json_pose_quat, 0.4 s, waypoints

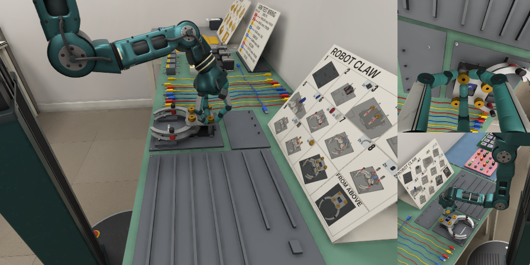R 370 -84 66, -2 0 -100, -70 72 1, 25, tips 0 -22 151, 17 10 152, -18 10 151. Base. Camera 17 -581 446, 43 69 -58, 84 -54 -2
{"arm": {"position": [0.370, -0.084, 0.066], "rotation": [0.008, 0.377, -0.926, -0.004], "gripper": 0.025, "thumb": [0.000, -0.022, 0.151], "index": [0.017, 0.010, 0.152], "middle": [-0.018, 0.010, 0.151]}, "base": [0.000, 0.000, 0.000]}

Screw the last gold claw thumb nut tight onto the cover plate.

{"arm": {"position": [0.371, -0.085, 0.066], "rotation": [0.000, 0.566, -0.825, 0.001], "gripper": 0.004, "thumb": [0.000, -0.009, 0.148], "index": [0.002, 0.001, 0.145], "middle": [-0.004, 0.002, 0.145]}}
